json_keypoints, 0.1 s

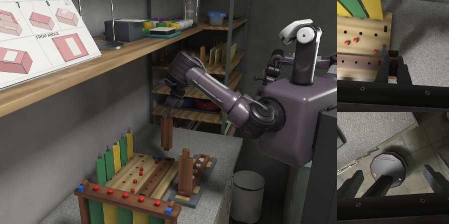R 440 -345 232, 5 29 -95, 11 -95 -29, 110. L 617 172 262, 37 22 -91, 51 -86 0, 12. Base. Camera -476 1026 828, 73 -58 -37, -62 -78 0
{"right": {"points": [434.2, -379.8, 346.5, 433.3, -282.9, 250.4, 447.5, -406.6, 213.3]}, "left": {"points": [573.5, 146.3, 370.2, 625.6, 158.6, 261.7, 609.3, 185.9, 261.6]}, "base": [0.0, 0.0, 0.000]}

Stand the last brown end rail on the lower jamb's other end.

{"right": {"points": [433.8, -379.7, 346.7, 432.9, -282.8, 250.7, 447.2, -406.5, 213.6]}, "left": {"points": [535.7, 108.6, 371.0, 584.2, 125.9, 262.1, 573.9, 143.1, 262.1]}}
